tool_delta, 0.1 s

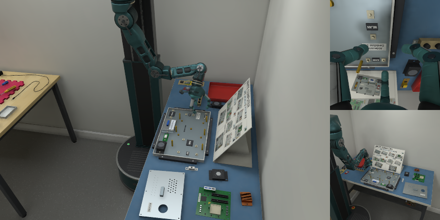R 163 984 1274, 17 99 -2, 66 -9 74, 78, tips 0 -47 152, 41 24 152, -41 24 152. Base. Camera 1043, -3 62 79, 100 5 0

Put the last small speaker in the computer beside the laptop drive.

R499499501500500500501t500500500i500500500m500501500 B524501541
